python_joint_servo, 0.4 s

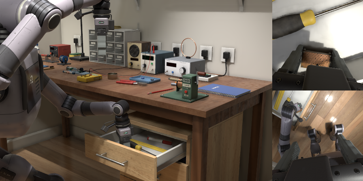R joints 142 -12 -116 50 -29 100 -125, 400 54 500, 0 0 -100, 0 -100 0, 94. L joints 34 23 -39 84 34 -96 45, 486 215 18, 9 2 -100, 22 -98 0, 69. Torso joints 128. Camera 445 -1289 668, 6 97 -24, 100 -6 0
right.servo_j([2.482, -0.208, -2.016, 0.876, -0.512, 1.750, -2.174])
right.gripper.move(0.094)
left.servo_j([0.596, 0.400, -0.676, 1.469, 0.591, -1.668, 0.780])
left.gripper.move(0.069)
torso.move(0.128)

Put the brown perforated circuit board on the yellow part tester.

right.servo_j([2.483, -0.210, -2.016, 0.872, -0.512, 1.753, -2.174])
left.servo_j([0.672, 0.449, -0.621, 1.591, 0.671, -1.838, 0.795])
left.gripper.move(0.063)
